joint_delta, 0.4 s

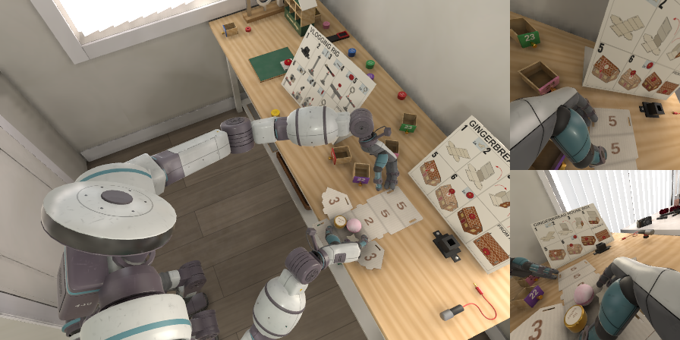R joints 49 13 -19 126 1 -75 81, 747 -64 782, 48 60 -64, 79 -62 1, 65, tips 21 -1 153, 21 116 154, 8 54 93. L joints 103 25 -55 61 84 -71 59, 955 45 809, -32 -77 -55, -81 -8 58, 55, tips 22 -20 153, 30 -96 155, 6 -96 154. Torso joints 280. Base. Camera 392 -378 1915, 11 52 -85, 94 -34 -9

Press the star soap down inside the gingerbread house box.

R497501500497502504500501t500500500i501500501m500499500 L500499500498500500499501t500501500i500500500m500501500 B500500500
